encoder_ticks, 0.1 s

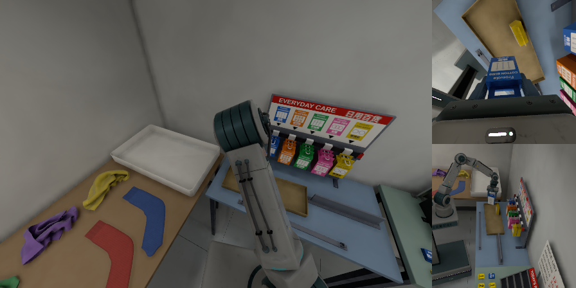R joints -45 40 -48 99 21 63 119, 536 56 238, -15 -19 -97, 78 -62 0, 65. Torso joints 559. Base. Camera 5 167 816, 72 14 -68, 20 -98 0
1540,2508,1503,3179,2282,2761,3404,65,559,0,0,2048

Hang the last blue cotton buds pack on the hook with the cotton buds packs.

1567,2494,1540,3183,2234,2705,3251,62,559,0,0,2048
